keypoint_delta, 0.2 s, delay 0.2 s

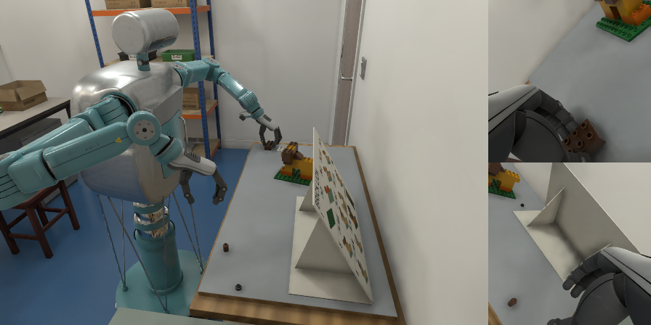R -114 437 652, 0 100 0, 100 0 8, 43, tips 15 18 124, 21 76 125, 4 76 126. L 97 622 1360, 0 100 0, -95 0 30, 29, tips 15 -23 124, 21 -67 126, 4 -67 125. Base. Camera 659, -2 47 88, 100 4 0

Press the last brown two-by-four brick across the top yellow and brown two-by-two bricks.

R500500500495500500504500500t500500500i500501500m500500500 L509452464516499496482499505t503469490i499520494m500509496 B500500500
